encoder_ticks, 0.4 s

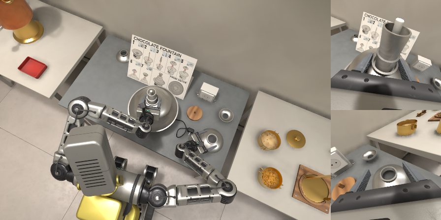R joints 99 75 -125 134 11 -101 -63, 413 -423 96, 60 -70 -38, -76 -65 0, 91. L joints 122 -1 -103 102 54 -93 -69, 490 -63 272, 92 9 -38, 10 -99 0, 70. Torso joints 225. Base. Camera 81 -235 1263, 35 9 -93, 27 -96 1
3170,2897,623,3576,2171,902,1336,91,3431,2032,878,3208,2666,993,1258,70,225,0,0,2048

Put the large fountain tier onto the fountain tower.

3170,2897,623,3576,2171,902,1336,91,3420,2027,867,3213,2654,993,1273,60,225,0,0,2048
